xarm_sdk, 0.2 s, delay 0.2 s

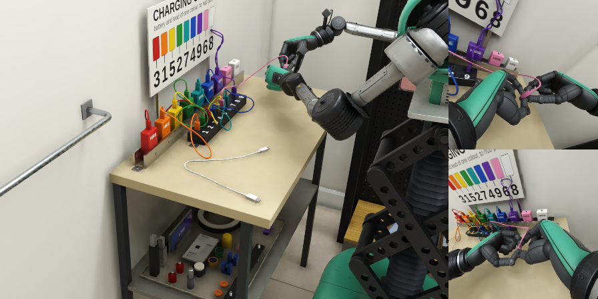R 483 -210 119, 6 77 -63, 100 -7 2, 2, tips 15 34 125, 16 58 125, 6 43 74, -10 40 66, -21 39 59. L 485 -205 97, -2 -95 -31, -100 3 -3, 3, tips 17 -33 106, 18 -57 108, 6 -45 63, -10 -43 56, -22 -41 51. Base. Camera 28 1398 744, 33 -80 -50, -92 -40 4
right.set_servo_cartesian([483.3, -210.2, 119.2, 178.2, -50.6, 87.6])
right.set_gripper_position(14)
right.move_thumb(15.3, 34.0, 124.8)
right.move_index(15.8, 57.8, 125.4)
right.move_middle(5.9, 43.3, 74.1)
right.move_ring(-9.9, 40.2, 65.5)
right.move_little(-21.4, 39.3, 59.2)
left.set_servo_cartesian([484.9, -205.4, 97.3, -174.7, -72.1, -96.9])
left.set_gripper_position(23)
left.move_thumb(17.4, -33.4, 106.5)
left.move_index(18.4, -57.2, 107.5)
left.move_middle(6.4, -44.8, 62.6)
left.move_ring(-10.0, -42.7, 55.8)
left.move_little(-21.7, -41.5, 51.0)
base.move(0.0, 0.0, 0.0)

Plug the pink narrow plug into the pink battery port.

right.set_servo_cartesian([483.3, -209.9, 118.9, 178.1, -50.6, 87.7])
right.set_gripper_position(0)
right.move_thumb(15.7, 40.2, 122.6)
right.move_index(16.3, 54.3, 123.3)
right.move_middle(6.0, 43.3, 72.8)
right.move_ring(-9.9, 40.2, 64.6)
right.move_little(-21.3, 39.3, 58.7)
left.set_servo_cartesian([484.8, -205.4, 97.7, -174.3, -72.1, -97.2])
left.set_gripper_position(0)
left.move_thumb(18.2, -37.2, 104.3)
left.move_index(19.3, -50.8, 103.9)
left.move_middle(6.4, -44.8, 62.5)
left.move_ring(-10.5, -42.2, 56.2)
left.move_little(-21.0, -40.6, 51.8)
